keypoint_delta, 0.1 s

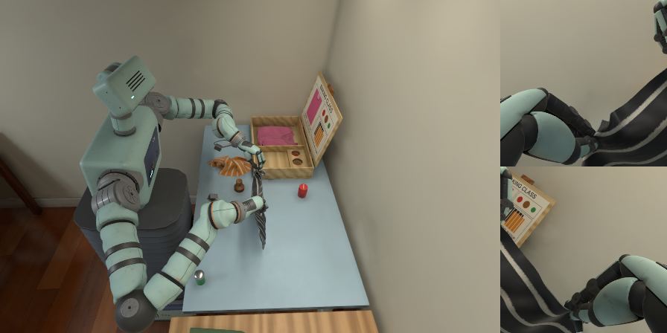R 45 756 580, 29 87 39, 85 -42 31, 0, tips 11 37 105, 20 38 104, 2 39 106. L 42 756 766, 29 88 -38, -86 41 30, 0, tips 13 -38 103, 17 -47 105, 4 -40 104. Base. Camera 1042, 1 70 72, 100 -2 0

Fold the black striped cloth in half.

R500500500t503518493i496492497m502493497 L500500500t501488495i500512495m499501499 B500500500
